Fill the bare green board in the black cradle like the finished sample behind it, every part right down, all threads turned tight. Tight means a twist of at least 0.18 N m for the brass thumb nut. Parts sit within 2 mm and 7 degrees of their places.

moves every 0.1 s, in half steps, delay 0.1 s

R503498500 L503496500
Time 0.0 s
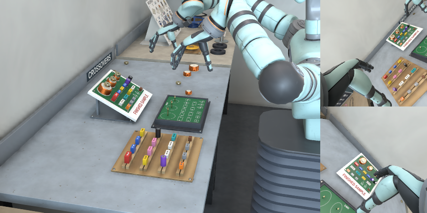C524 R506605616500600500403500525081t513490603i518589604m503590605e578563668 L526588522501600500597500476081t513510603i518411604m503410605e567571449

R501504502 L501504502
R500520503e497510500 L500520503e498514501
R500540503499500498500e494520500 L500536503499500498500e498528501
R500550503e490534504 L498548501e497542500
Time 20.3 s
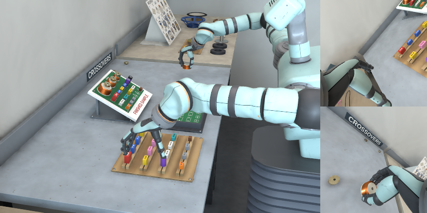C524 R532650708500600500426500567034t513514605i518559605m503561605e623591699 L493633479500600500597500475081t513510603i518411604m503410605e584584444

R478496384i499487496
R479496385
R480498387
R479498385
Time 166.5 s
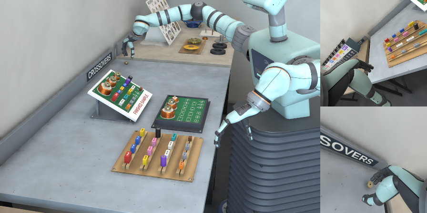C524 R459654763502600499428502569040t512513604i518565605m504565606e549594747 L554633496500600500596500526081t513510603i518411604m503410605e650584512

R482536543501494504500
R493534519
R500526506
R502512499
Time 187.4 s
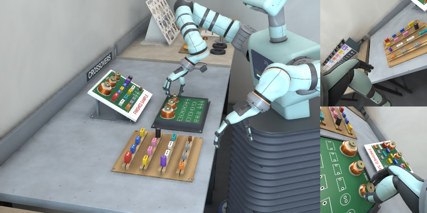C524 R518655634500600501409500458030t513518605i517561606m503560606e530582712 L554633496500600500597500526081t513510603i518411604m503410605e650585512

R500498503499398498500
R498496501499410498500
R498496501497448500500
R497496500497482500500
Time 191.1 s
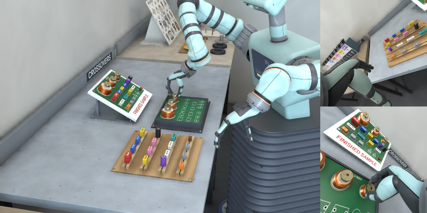C524 R517655633500600500419500559017t511523605i519552606m503553605e531572683 L554633496500600500596500526081t513510603i518411604m503410605e650584512

R503498503500606500500t506521493i498486495m501494498
R503498503500606500500
R503498503500608500500
R503498503500606500500
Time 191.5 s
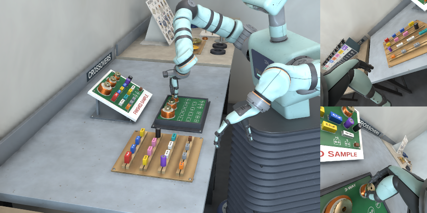C524 R518655634500600500488500599017t513523605i518553606m503554605e529579675 L554633496500600500596500526081t513510603i518411604m503410605e650584512

R504498502500606500500
R503498500500606500500
R503498500498606501500
R501498502498606501500t501520493i499484494e477564565
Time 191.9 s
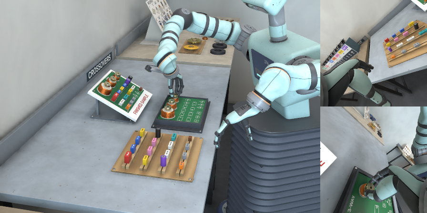C524 R518655634500600501565499576017t515524605i518554606m504553605e525589679 L554633496500600500596500526081t513510603i518411604m503410605e650584512

R501498502500608500500
R501498502500608500500
R503498500498608501500
R503498500498608501500t499520493m500495498
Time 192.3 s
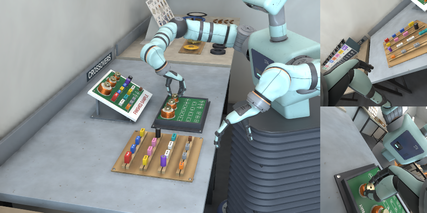C524 R518655634500600501600500495017t516524605i518554606m504553605e522604700 L554633496500600500596500526081t513510603i518411604m503410605e650584512

R501498502499608498500
R500498500499608498500
R500498500500606500500e526504578
R500498500500598500500
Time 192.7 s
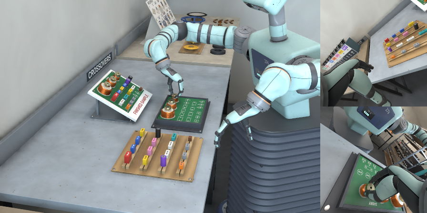C524 R518656634500600500565501424017t514523605i518553606m503553605e526608719 L554633496500600500596500526081t513510603i518411604m503410605e650584512

R499498498499584498500
R499498498497550500500
hold
R500498500500502500500
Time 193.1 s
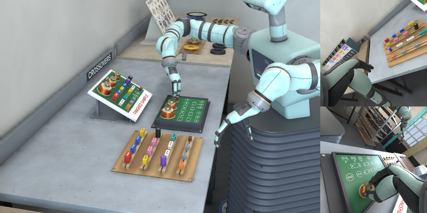C524 R518656633500600500521500402017t514523605i518553606m503553605e530607726 L555633496500600500596500526081t513510603i518411604m503410605e650584512

hold
Rt500516496i499489497m501496499
R500498500501502502500t500505499i500496499m500499500
R500498500501506502500t500499500i500501500m500501500
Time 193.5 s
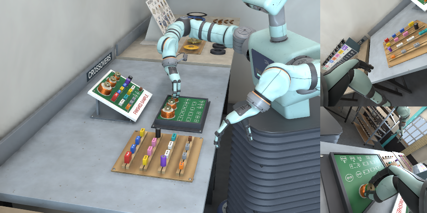C524 R518656633500600499520499402018t513523605i518553606m503553605e530607726 L554633496500600500596500526081t513510603i518411604m503410605e650584512

Rt500499500m500501500
Rt500499500i500502500m500502500
Rt500499500i500502500m500503500
R501498502500494500500t500496500i500507500m500505500
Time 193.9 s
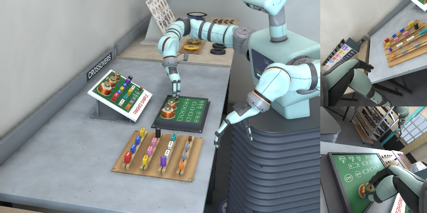C524 R518656633500600500517500402022t513520605i518555606m503554605e530606726 L554633496500600500596500526081t513510603i518411604m503410605e650584512

R501498502500470500500t500496499i500506499m500505500
R503498503500442500500t500497499i500504499
R504498502500416500500t500500499
R504498502500400500500t500501500
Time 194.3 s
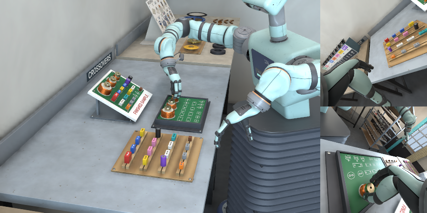C524 R518656633500600500539500408031t513517604i518560605m503559605e528608723 L554633496500600500596500526081t513510603i518411604m503410605e650584512

R504496502500392500500
R503496503501392502500
R503496503501390502500t499501500
R503498503501390502500
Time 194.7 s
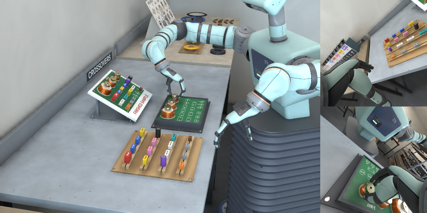C524 R518656634500600499593500463030t513518604i518561605m503560605e523606707 L554633496500600500596500526081t513510603i518411604m503410605e650584512

R503498503501392502500
R501496504501392502500
R501496504501392502500
R501498504501392502500
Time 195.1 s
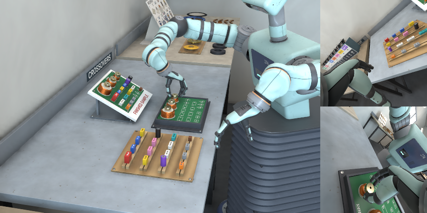C524 R518656634501600499590500543030t512518604i518561605m503560605e522597688 L554633496500600500596500526081t513510603i518411604m503410605e650584512

R500498506503390503500
R500496506500390503500
R501496504501392502500
R500496503501392502500
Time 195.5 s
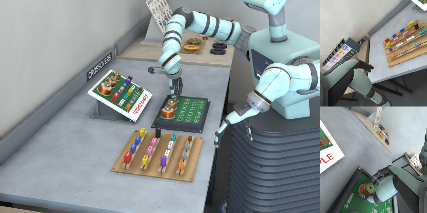C524 R518656634500600500520500598030t512518604i518561605m503560605e528582676 L554633496500600500596500526081t513510603i518411604m503410605e650584512

R500496503500392500500
R500498503500392500500
R500498503500392500500
R500496500500392500500
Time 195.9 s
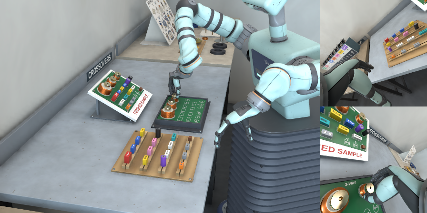C524 R518656634500600501450500587030t512518604i518561605m503560605e531576678 L554633496500600500596500526081t513510603i518411604m503410605e650584512

R500496500499394498500
R501496502497394500500
R501498502497394500500
R501498502500394500500
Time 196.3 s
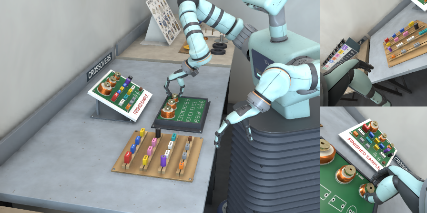C524 R518656634500600500402500522030t512518604i518561605m503560605e532571691 L554633496500600500596500526081t513510603i518411604m503410605e650584512

R501498502500394500500
R501498502499396498500
R500498503499410498500
R498496504497430500500
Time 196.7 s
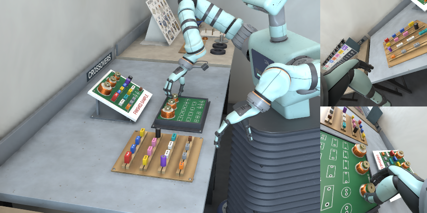C524 R518656633500600501423501437030t512518604i518561605m503560605e534575714 L554633496500600500596500526081t513510603i518411604m503410605e650584512

R498496501497460500500
hold
hold
R500498503
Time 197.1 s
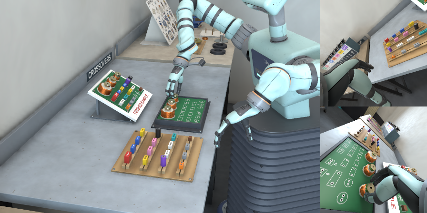C524 R518655633499600500441500419030t512518604i518561605m503560605e535575717 L554633496500600500596500526081t513510603i518411604m503410605e650584512

Rt500502500i500498500m500497500
R503498503500504500500t500504500i500496500m500495500
R501498502500506500500t500504500
Rt500504500i500496500m500495500
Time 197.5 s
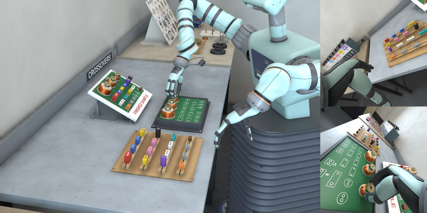C524 R518656633500600500439500420025t513520604i518558605m503557605e535576717 L554633496500600500596500526081t513510603i518411604m503410605e650584512

Rt500499500i500496500m500495500
Rm500495500
R500498500i500496500m501500500
Rt501505499i499499500m500499499
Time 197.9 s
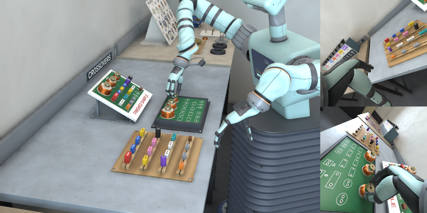C524 R518656633500600500439500421022t512519604i518555605m503553606e535576717 L554633496500600500596500526081t513510603i518411604m503410605e650584512

Rt501514497i499496498m500497498
Rt502521494i499492497m500494497
R501496502500506500500t502520494i500491497
R501496502500536500500i500490497m500494498
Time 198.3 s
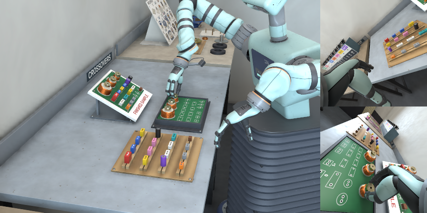C524 R518656633500600500438500421019t512522604i517554605m503553605e535576717 L554633496500600500596500526081t513510603i518411604m503410605e650584512

R501498502500568500500
R500498500500592500500e485484428
R500496500500604500500t503518495m501494498
R500496500501608502500
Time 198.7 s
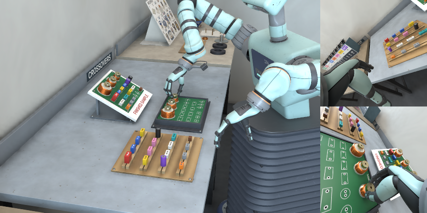C524 R518656633501600500403501474018t511522604i518553605m503552605e532573703 L554633496500600500596500526081t513510603i518411604m503410605e650584512

R501498502501610502500
R501498502500610503500
R501496502501610502500
R501498502500610500500
